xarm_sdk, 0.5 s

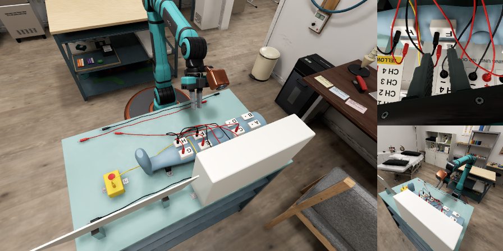R 540 -218 1053, 49 -32 -81, 22 94 -24, 20. Base. Camera 899 -668 1651, -40 47 -79, 69 72 7
arm.set_servo_cartesian([540.2, -218.1, 1053.3, -163.3, 31.9, 176.0])
arm.set_gripper_position(155)
base.move(0.0, 0.0, 0.0)

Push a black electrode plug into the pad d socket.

arm.set_servo_cartesian([478.0, -333.0, 1060.1, -163.6, 18.3, 191.3])
base.move(0.1, -0.1, 0.0)
